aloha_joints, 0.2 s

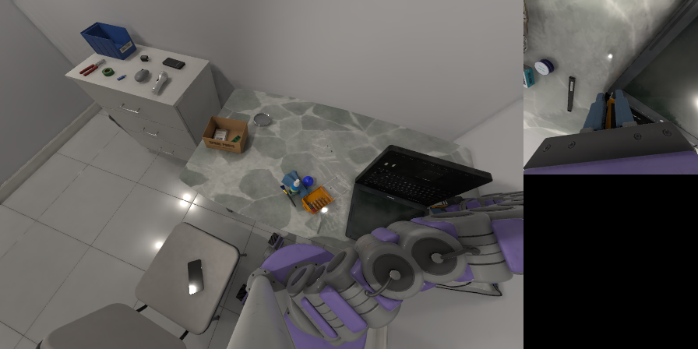R joints 14 21 18 13 -4 17 -102, 602 -354 60, 25 4 -97, -81 56 -19, 19. Torso joints 17. Base. Camera 25 173 796, 38 24 -89, 54 -84 0
[0.245, 0.366, 0.309, 0.235, -0.063, 0.294, -1.778, 0.21, 0.017, 0.000, 0.000, 0.000]

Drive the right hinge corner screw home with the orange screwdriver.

[0.244, 0.368, 0.307, 0.234, -0.062, 0.294, -1.782, 0.00, 0.017, 0.000, 0.000, 0.000]
